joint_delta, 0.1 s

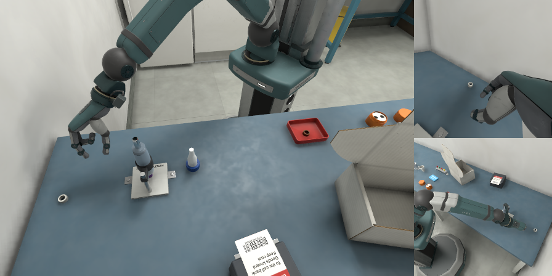R joints 0 39 80 17 35, 778 29 90, 20 35 -91, 88 -47 2, 20, tips 15 23 125, 15 72 125, 6 43 74. Torso joints 487. Base. Camera 794 480 576, -43 -46 -78, -74 68 0

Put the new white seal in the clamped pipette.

R510580433430621500t500500500i500500500m500500500 B500500500
